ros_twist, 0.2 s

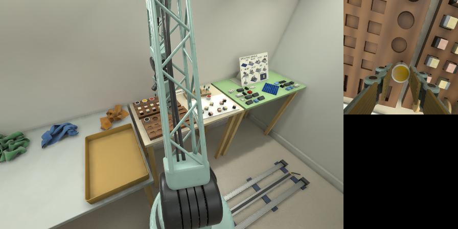R 378 -586 100, -6 -13 -99, 85 -52 1, 37. Base. Camera 14 134 738, 31 -68 -67, -91 -41 0

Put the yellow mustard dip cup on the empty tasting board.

twist: {linear: {x: 0.135, y: 0.231, z: -0.004}, angular: {x: 0.22, y: -0.13, z: 0.44}}
gripper: {position: 0.037}
cmd_vel: {linear: {x: 0.000, y: 0.000}, angular: {z: 0.00}}
